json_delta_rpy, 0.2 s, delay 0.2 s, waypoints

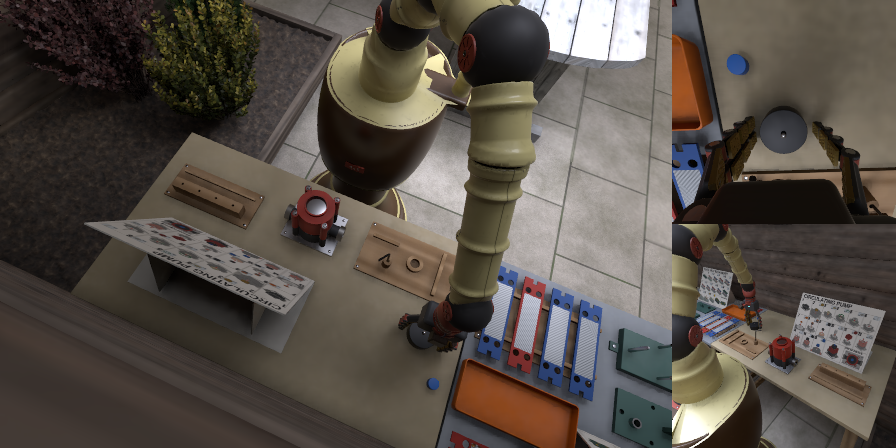R 579 334 824, 0 0 -100, 1 -100 0, 90. Base. Camera 827 124 1756, -41 -9 -91, -39 92 8

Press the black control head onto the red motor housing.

{"arm": {"position": {"x": 0.3, "y": 0.2, "z": -0.4}, "rotation": {"roll": 0.0, "pitch": 0.1, "yaw": -0.7}, "grip": 0.35}, "base": {"forward": -0.1, "left": -0.1, "turn_left": 0.0}}
